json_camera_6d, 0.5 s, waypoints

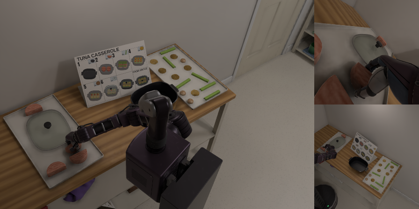R -432 215 1623, -6 66 75, -78 -50 38, 41, tips 13 3 105, 20 56 105, 5 57 105, -8 33 50, -18 33 46. Base. Camera 1398, 6 -67 -74
{"arm": {"position": [-0.432, 0.215, 1.623], "rotation": [-0.623, 0.557, -0.549, -0.780, -0.499, 0.379], "gripper": 0.041, "thumb": [0.013, 0.003, 0.105], "index": [0.020, 0.056, 0.105], "middle": [0.005, 0.057, 0.105], "ring": [-0.008, 0.033, 0.050], "little": [-0.018, 0.033, 0.046]}, "base": [0.000, 0.000, 0.000]}

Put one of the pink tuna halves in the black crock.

{"arm": {"position": [-0.430, 0.195, 1.601], "rotation": [-0.614, 0.559, -0.557, -0.786, -0.493, 0.373], "gripper": 0.026, "thumb": [0.013, 0.015, 0.105], "index": [0.019, 0.048, 0.103], "middle": [0.005, 0.052, 0.103], "ring": [-0.008, 0.034, 0.048], "little": [-0.018, 0.035, 0.042]}, "base": [0.000, 0.000, 0.000]}
